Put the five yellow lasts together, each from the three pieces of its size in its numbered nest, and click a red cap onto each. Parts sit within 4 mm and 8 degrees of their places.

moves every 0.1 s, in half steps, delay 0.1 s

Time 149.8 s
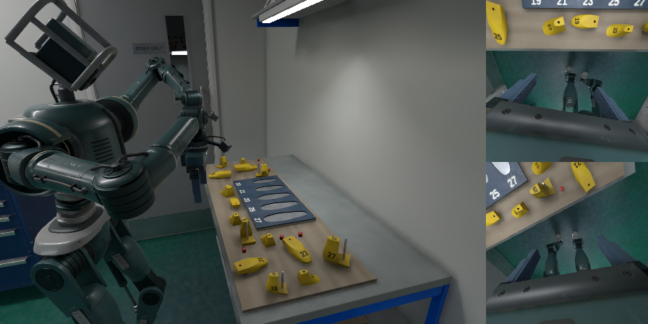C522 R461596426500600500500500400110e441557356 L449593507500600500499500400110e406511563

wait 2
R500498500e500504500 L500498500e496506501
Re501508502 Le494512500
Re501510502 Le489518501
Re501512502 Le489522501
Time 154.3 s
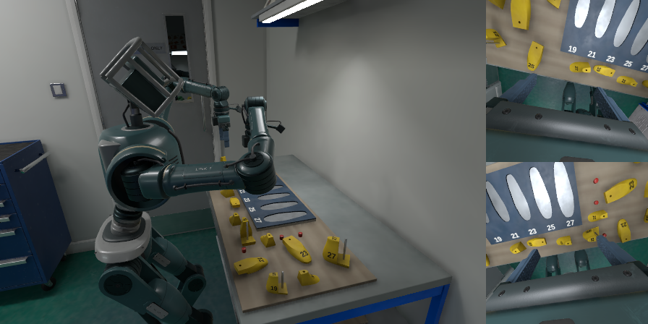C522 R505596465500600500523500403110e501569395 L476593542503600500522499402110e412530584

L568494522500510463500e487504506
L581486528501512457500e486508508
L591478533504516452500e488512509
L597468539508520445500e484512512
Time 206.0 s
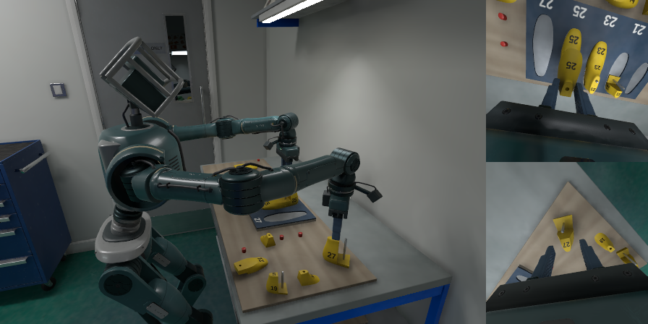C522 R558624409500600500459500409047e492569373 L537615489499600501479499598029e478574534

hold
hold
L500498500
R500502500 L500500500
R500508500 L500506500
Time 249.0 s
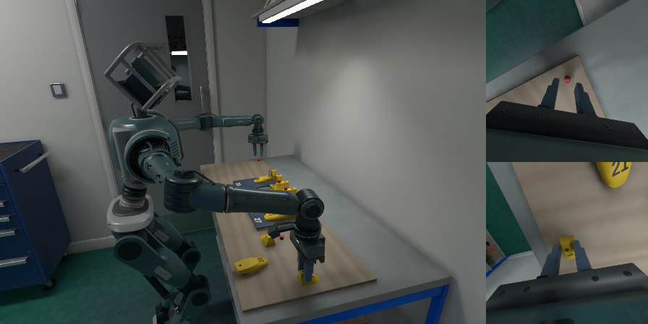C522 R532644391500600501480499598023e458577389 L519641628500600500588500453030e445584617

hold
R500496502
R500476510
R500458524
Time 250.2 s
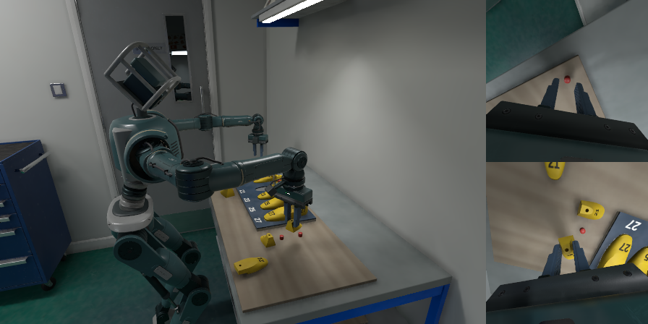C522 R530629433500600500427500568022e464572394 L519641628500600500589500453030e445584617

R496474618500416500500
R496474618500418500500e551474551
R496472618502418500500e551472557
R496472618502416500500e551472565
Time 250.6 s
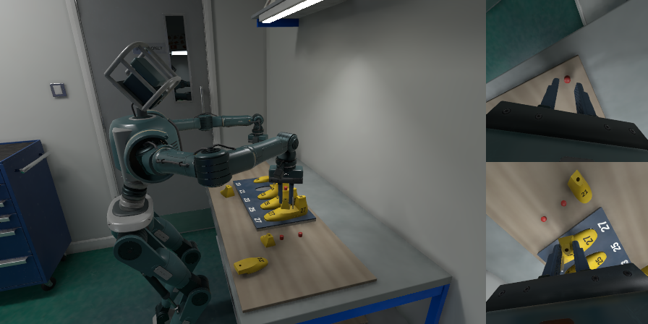C522 R529623458500600500401500513022e475568403 L519641628500600500589500453030e445584617

R496474616500416500500
R496474616500418500500
R496472618500418500500
R496472618502416500500
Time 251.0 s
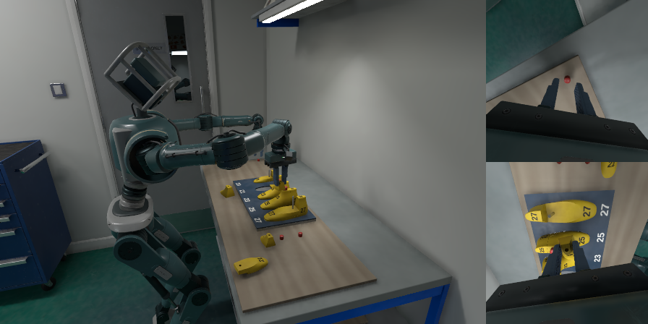C522 R528617483499600500411499454022e485562418 L519641628500600500589500453030e445584617

R496474618502416500500
R496474616500416500500
R496472618500416500500
R494472618500418500500e516486608
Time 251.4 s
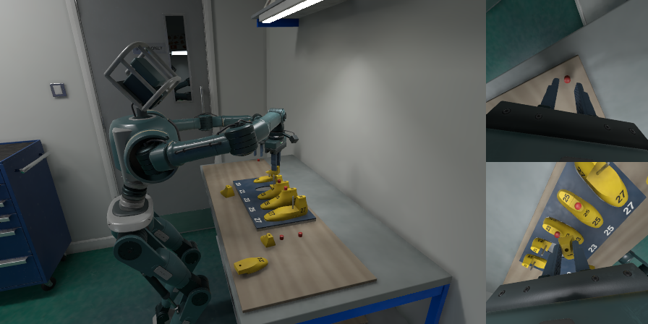C522 R527612505499600500448499415022e493560438 L519641628500600500589500453030e445584617

R494474620500422498500e508486614
R496476624502430498500e498492618
R496494624500444500500
R496516616500460500500
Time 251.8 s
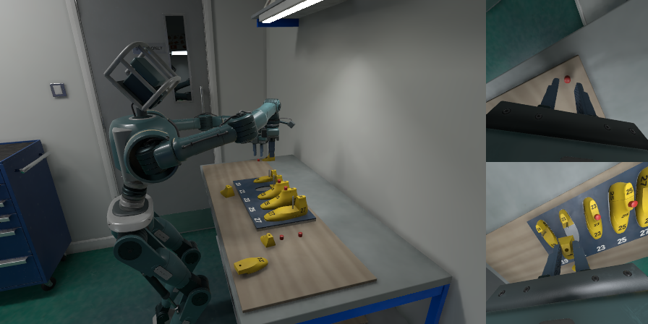C522 R526607530499600500502500400022e495558462 L519641628500600500589500453030e445584617

R497554586500478498500
R499582548502490498500
R502578518
R502552504
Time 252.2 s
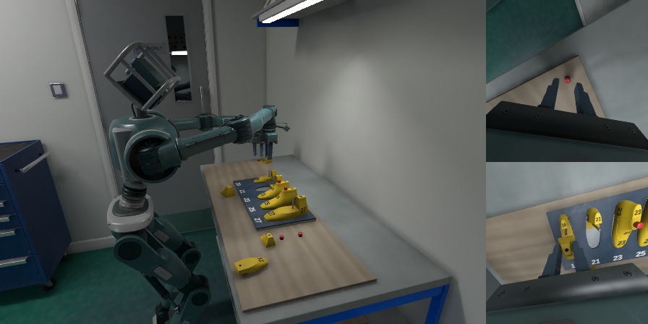C522 R525616549498600499522500403022e493564482 L519641629500600500589500453030e445584617

R502524500
hold
hold
R500500500
hold
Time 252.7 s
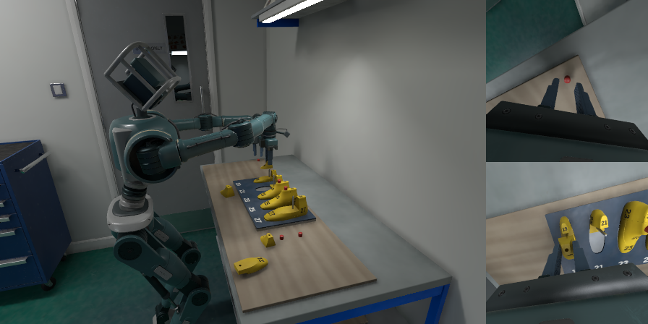C522 R525623550499600500522500403022e494568482 L519641628500600500589500453030e445584617

R500506500500500498500
R500512500
R500516498
R500516498
R500520500
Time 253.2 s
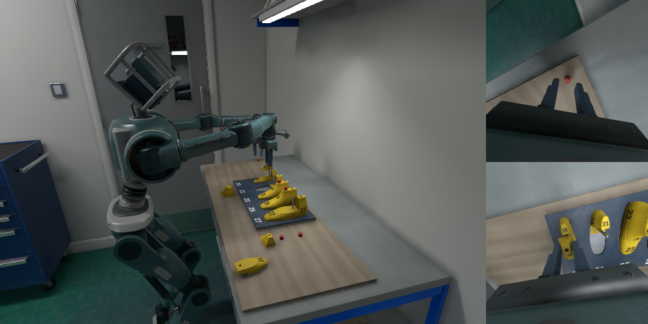C522 R525625550500600500522500402022e494569481 L519641628500600500589500453030e445584617

R500528500
R500538500
R500542500
R500534500
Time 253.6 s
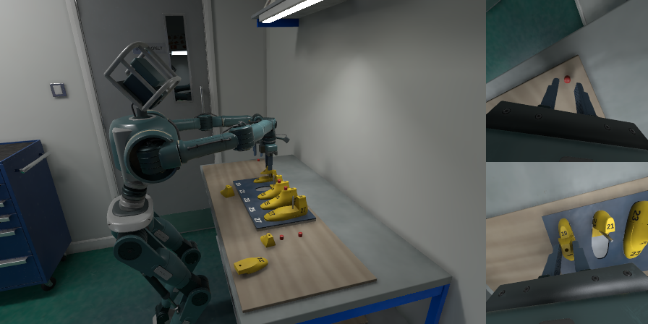C522 R525630550499600500522500402022e494572481 L519641628500600500589500453030e445584617

R498520502
hold
R498502500500500500513
hold
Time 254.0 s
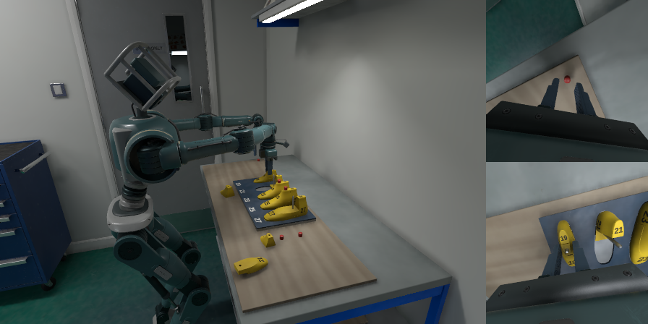C522 R525636550499600500522500402022e494574481 L519641628500600500589500453030e445584617

hold
hold
R500496500
R498474500
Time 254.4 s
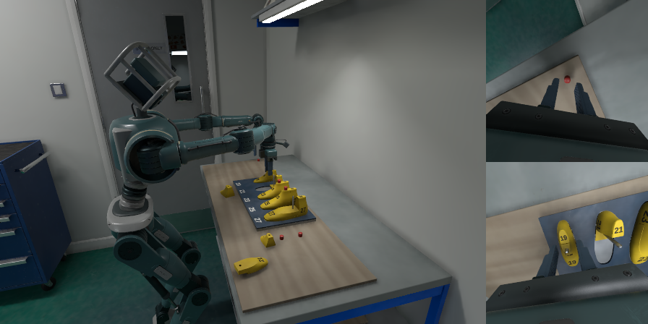C522 R525636550499600500522500402035e494574481 L519641628500600500589500453030e445584617

R490454494500504500500
R462452477500522500500
R431466459500544500515
R417484449500564500500e509462422
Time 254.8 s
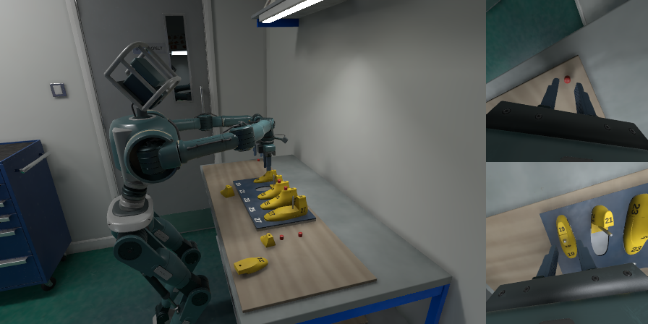C522 R521629548500600500516500401035e495570477 L519641629500600500589500453030e445584617

R415500447500576500500e505470430
R415508447500582502500e503480438
R415510447500582502500e501486444
R415508449500582502500e497480450
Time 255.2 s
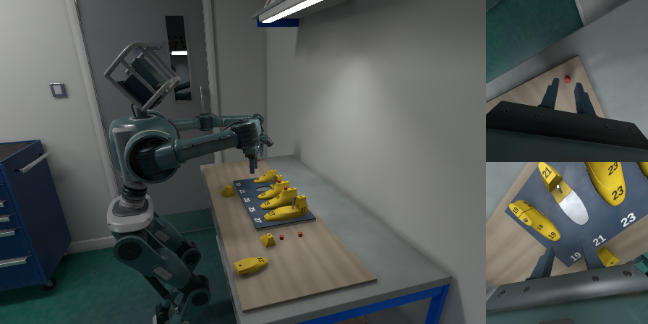C522 R504628537500600500465500406050e497563462 L519641628500600500589500453030e445584617

R413508449500580502500
R411508447500572502500
R411512445500560504500
R435522461500536502500
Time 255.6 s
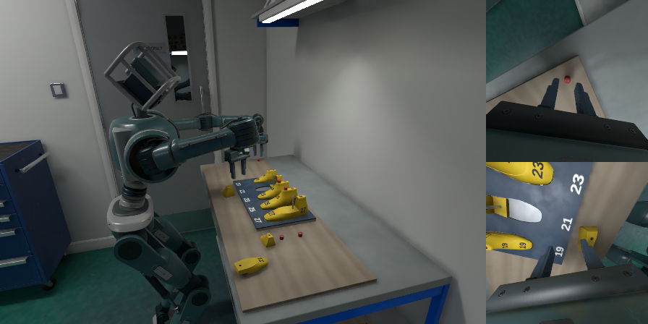C522 R486629526500600500420500440050e496559453 L519641628500600500589500453030e445584617

R466530479500514502500
R486522492
R496508498
hold
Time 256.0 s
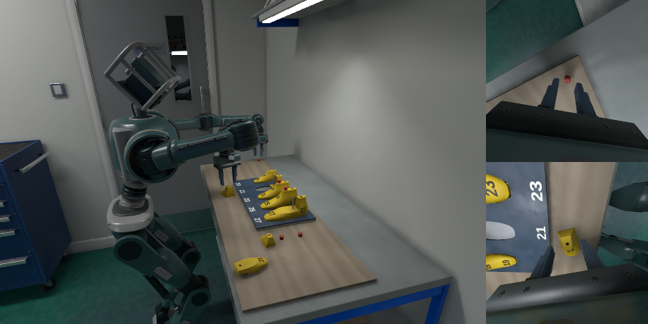C522 R477634520499600500411499454050e496561449 L519641628500600500589500453030e445584617

hold
R502520498
R502536498e502512508
R502540498
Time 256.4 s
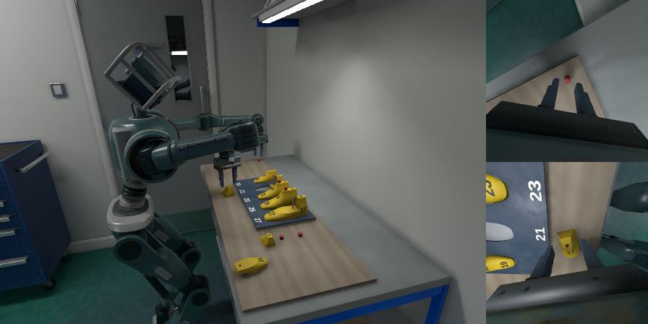C522 R477636520499600500411499453050e496561449 L519641628500600500589500453030e445584617

R500532500500500500471
R500520500
hold
hold
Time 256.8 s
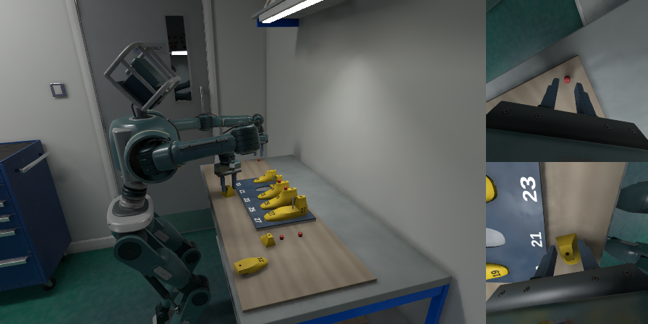C522 R477642520499600500411499454036e497564450 L519641628500600500589500453030e445584617

hold
hold
R500496498
R506476494
R518454486500498500500
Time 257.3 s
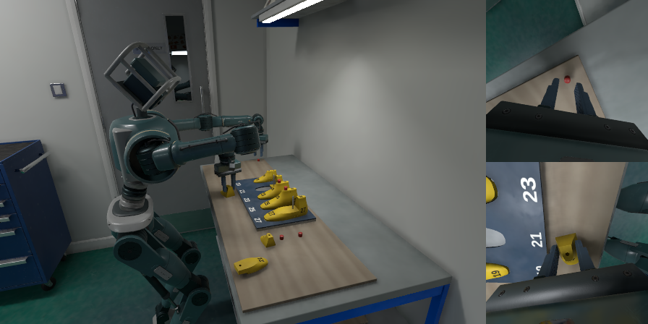C522 R477641519499600500411499453032e497564450 L519641628500600500589500453030e445584617

R549448461500484500500
R579454435498468500500
R597458420500448500500
R597460418500434498500
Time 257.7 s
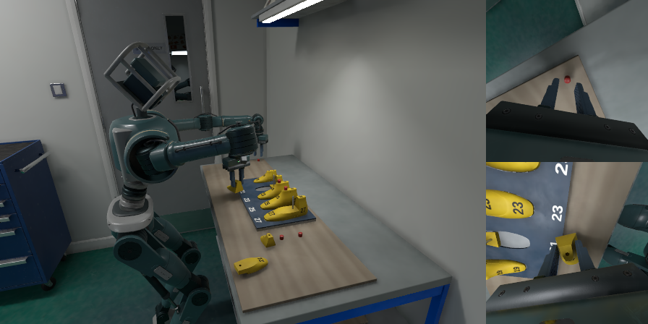C522 R489631510499600500420499440032e494561439 L519641628500600500589500453030e445584617

R597460418500426498500e471500428
R599460420498424498500e473498442
R599460420498422500500e477502454
R597460420498424500500e481506464
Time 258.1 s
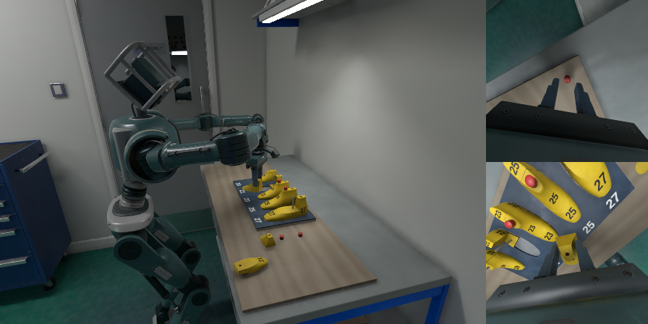C522 R510623493499600500462500408032e488562422 L519641628500600500589500453030e445584617

R597460420500426498500e486504474
R597460420500430498500e492500486
R593464424498448498500e498498498
R581474433498468498500e502498504
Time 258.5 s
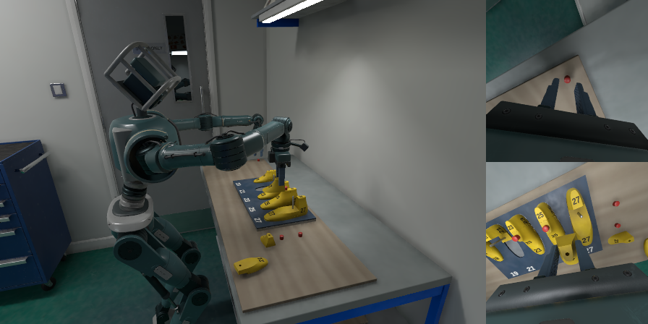C522 R530614476499600501512501401032e485563416 L519641628500600500589500453030e445584617

R551500459498484500500
R522522486
R504522500
R500508502
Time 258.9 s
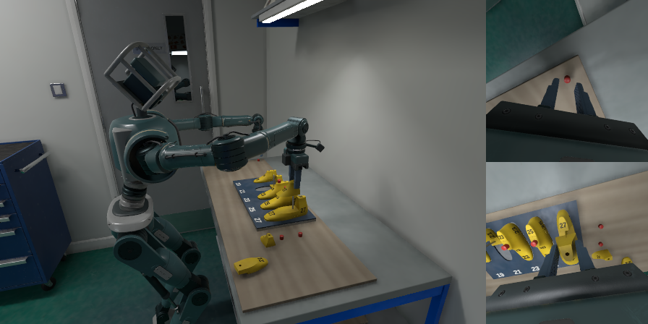C522 R539614469498600500522500402032e485563417 L519641628500600500589500453030e445584617

hold
hold
R500508502
R500514504500502500500
R500516502
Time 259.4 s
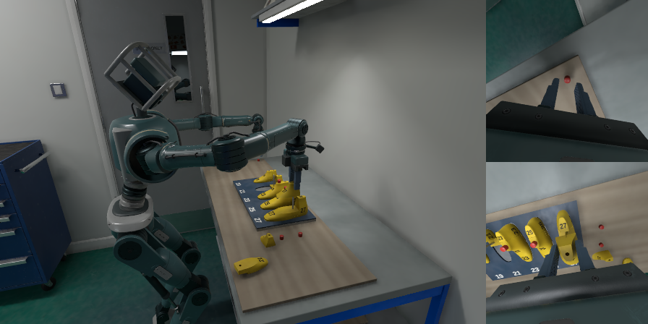C522 R539616469499600500522500402032e485564417 L519641628500600500589500453030e445584617

R500514502
R500520500
R500526500
R500534500
